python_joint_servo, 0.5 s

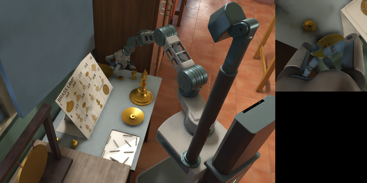R joints 17 -16 60 75 -26 25 -38, 764 75 64, 29 39 -88, 54 69 48, 13, tips 0 -11 157, 21 0 124, 0 22 125, -21 0 125. Torso joints 570. Base. Camera -376 748 1217, 55 -43 -72, -56 -83 7
arm.servo_j([0.301, -0.283, 1.042, 1.308, -0.446, 0.436, -0.666])
arm.gripper.move(0.013)
arm.move_thumb(0.000, -0.011, 0.157)
arm.move_index(0.021, 0.000, 0.124)
arm.move_middle(0.000, 0.022, 0.125)
arm.move_ring(-0.021, 0.000, 0.125)
torso.move(0.570)
base.move(0.000, 0.000, 0.000)

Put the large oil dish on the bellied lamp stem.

arm.servo_j([0.311, -0.286, 1.074, 1.318, -0.457, 0.374, -0.689])
arm.gripper.move(0.015)
arm.move_thumb(0.000, -0.013, 0.157)
arm.move_index(0.021, 0.000, 0.125)
arm.move_middle(0.000, 0.021, 0.125)
